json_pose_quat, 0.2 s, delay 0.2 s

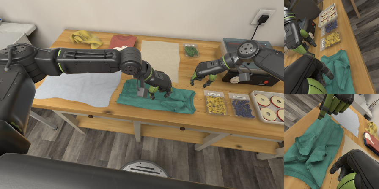R 526 -200 928, 0 0 -100, 8 100 0, 24, tips 15 19 124, 15 74 125, 6 43 74, -10 40 66, -21 39 60. L 418 -20 953, -1 -1 -100, -29 96 -1, 24, tips 15 -19 125, 15 -74 126, 6 -43 74, -10 -40 66, -21 -39 60. Base. Head 8 56. Camera 107 9 1426, 54 8 -83, 14 -99 0
{"right": {"position": [0.526, -0.200, 0.928], "rotation": [0.001, -0.041, -0.999, 0.001], "gripper": 0.024, "thumb": [0.015, 0.019, 0.124], "index": [0.015, 0.074, 0.125], "middle": [0.006, 0.043, 0.074], "ring": [-0.010, 0.040, 0.066], "little": [-0.021, 0.039, 0.060]}, "left": {"position": [0.418, -0.020, 0.953], "rotation": [0.004, 0.149, -0.989, 0.005], "gripper": 0.024, "thumb": [0.015, -0.019, 0.125], "index": [0.015, -0.074, 0.126], "middle": [0.006, -0.043, 0.074], "ring": [-0.010, -0.040, 0.066], "little": [-0.021, -0.039, 0.060]}, "base": [0.000, 0.000, 0.000], "head": [0.141, 0.977]}

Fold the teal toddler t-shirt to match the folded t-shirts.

{"right": {"position": [0.527, -0.198, 0.923], "thumb": [0.015, 0.020, 0.124]}, "left": {"position": [0.420, -0.092, 0.943], "rotation": [0.006, 0.100, -0.995, 0.007], "thumb": [0.015, -0.020, 0.124], "middle": [0.006, -0.043, 0.075]}, "head": [0.139, 0.976]}
